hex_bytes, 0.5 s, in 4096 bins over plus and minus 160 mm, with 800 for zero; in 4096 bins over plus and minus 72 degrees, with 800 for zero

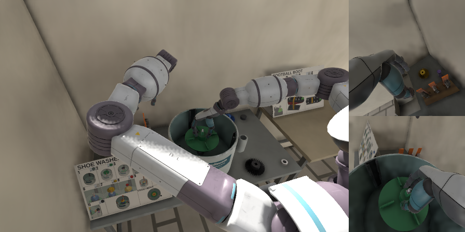R 131 800 731, -3 95 -30, -88 12 47, 41, tips 22 27 153, 34 88 154, 9 89 154. L -169 615 776, -1 100 -1, 97 1 25, 62, tips 22 -16 154, 34 -99 155, 9 -99 155. Base. Camera 1021, -2 67 74, 100 3 0

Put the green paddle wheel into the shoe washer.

6DF883BF97F67FE7FCC818008008008008008008008008008008008008008008007AE800800800800800800800800800800800800
